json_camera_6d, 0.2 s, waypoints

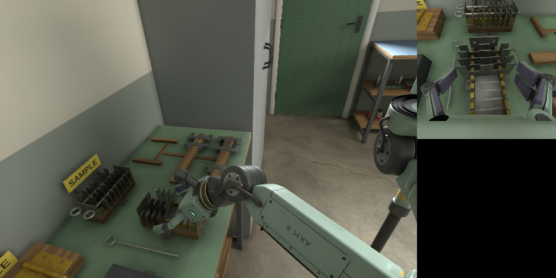R -100 182 577, -68 40 61, 37 -54 76, 112. Base. Camera 1356, -9 -84 -54
{"arm": {"position": [-0.100, 0.182, 0.577], "rotation": [-0.634, -0.741, -0.221, 0.366, -0.539, 0.759], "gripper": 0.112}, "base": [0.000, 0.000, 0.000]}

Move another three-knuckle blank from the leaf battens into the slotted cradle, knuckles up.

{"arm": {"position": [-0.100, 0.181, 0.577], "rotation": [-0.634, -0.741, -0.220, 0.366, -0.539, 0.759], "gripper": 0.112}, "base": [0.000, 0.000, 0.000]}
